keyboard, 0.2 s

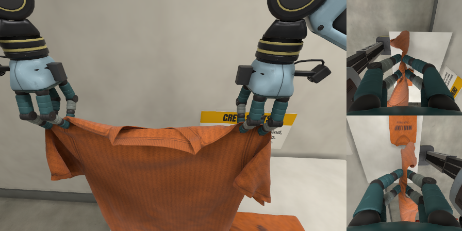R 164 192 268, 0 100 1, -5 1 -100, 0, tips 20 -8 131, 19 6 133, -19 2 131, -19 -12 131. L -250 192 290, 0 100 0, 6 0 100, 0, tips 17 3 130, 19 -12 132, -19 -9 131, -19 7 130. Base. Head 3 32. Camera 1663, 0 53 85, 100 0 0

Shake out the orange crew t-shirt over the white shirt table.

-
